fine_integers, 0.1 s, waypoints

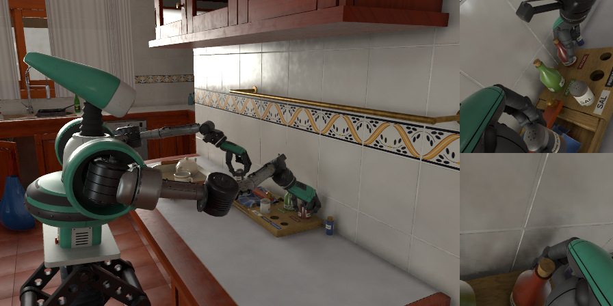R 743 -77 61, 22 25 -94, 79 -62 2, 37, tips 16 19 124, 24 72 125, 6 71 125, -10 43 56, -22 42 51. L 601 166 156, 12 -10 -99, -79 59 -16, 24, tips 16 -26 124, 24 -65 125, 6 -64 125, -10 -43 56, -22 -42 51. Base. Camera -87 -1137 591, 43 87 -23, 90 -45 -1
74341,-7698,6051,-26737,-13049,-4743,3682,1553,1942,12428,2372,7160,12530,615,7088,12522,-973,4311,5562,-2196,4178,5106,60078,16579,15576,-13835,27402,-2236,2363,1597,-2604,12408,2374,-6490,12548,610,-6445,12519,-977,-4285,5584,-2195,-4202,5071,0,0,0

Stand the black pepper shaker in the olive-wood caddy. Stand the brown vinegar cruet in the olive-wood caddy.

74302,-7754,5997,-26713,-13100,-4733,2220,1566,3092,12178,2323,6565,12380,617,6586,12371,-985,4288,5570,-2132,4101,5186,60116,16622,15568,-13836,27404,-2234,944,1873,-4723,11726,2200,-5292,12203,609,-5581,12160,-989,-4222,5613,-2160,-4204,5062,11,-69,0
